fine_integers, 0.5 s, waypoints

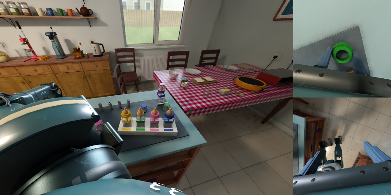R 393 -276 475, 0 0 -100, 0 -100 0, 110. L 30 788 36, 1 -1 -100, 90 44 0, 50. Base. Head 46 36. Camera 90 64 531, 56 58 -59, 72 -69 0
39278,-27576,47540,-31412,7,8,11000,3027,78760,3584,16547,26569,-84,5006,0,0,0,8049,6295

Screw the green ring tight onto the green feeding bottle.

39258,-27624,47599,-31408,6,0,11000,7172,72969,11851,11842,29034,-146,4525,12,-11,0,8045,6293
